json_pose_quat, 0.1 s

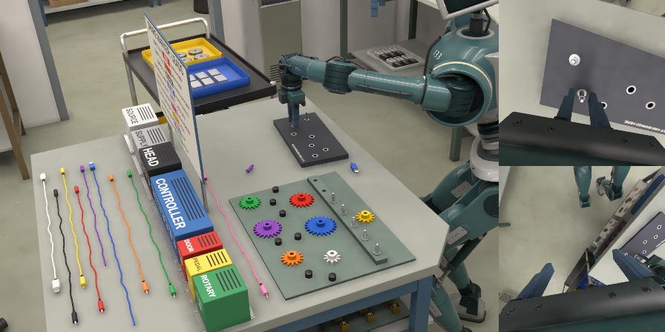R 355 -218 351, 0 0 -100, 0 100 0, 110. L 571 65 42, 0 0 -100, -65 76 0, 26. Base. Camera -63 1774 986, 37 -77 -52, -92 -38 -8
{"right": {"position": [0.355, -0.218, 0.351], "rotation": [0.000, 0.000, -1.000, 0.000], "gripper": 0.110}, "left": {"position": [0.571, 0.065, 0.042], "rotation": [0.000, 0.348, -0.938, 0.000], "gripper": 0.026}, "base": [0.000, 0.000, 0.000]}

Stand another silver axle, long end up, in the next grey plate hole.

{"left": {"position": [0.568, 0.071, 0.068]}}
